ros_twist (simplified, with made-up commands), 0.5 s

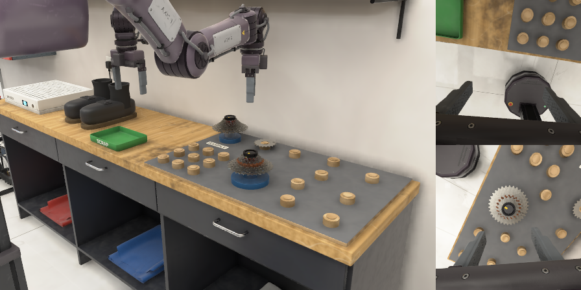R 643 -115 1069, 0 0 -100, 86 51 0, 70. L 516 264 1065, 0 0 -100, 0 -100 0, 110. Base. Camera -320 -758 1355, 73 58 -36, 62 -79 -2

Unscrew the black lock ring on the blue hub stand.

right_twist: {linear: {x: 0.000, y: 0.000, z: -0.106}, angular: {x: 0.00, y: 0.00, z: 0.00}}
right_gripper: {position: 0.070}
left_twist: {linear: {x: 0.001, y: 0.001, z: -0.107}, angular: {x: 0.00, y: 0.00, z: 0.00}}
left_gripper: {position: 0.110}
cmd_vel: {linear: {x: 0.000, y: 0.000}, angular: {z: 0.000}}
